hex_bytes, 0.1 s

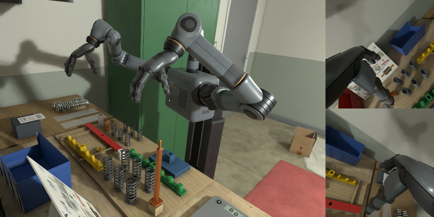R -361 242 985, 0 100 0, -86 0 -51, 96, tips 17 -13 122, 29 106 124, 6 107 125, -18 107 121. L -24 207 631, 0 100 0, 86 0 52, 96, tips 17 13 122, 29 -106 123, 6 -107 125, -18 -107 121. Camera 1486, 2 38 93, 100 -6 0

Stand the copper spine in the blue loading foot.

7FF8078048028018010008008008008008008008008008008008008008027F98027FF800801000800800800800800800800800800800800800
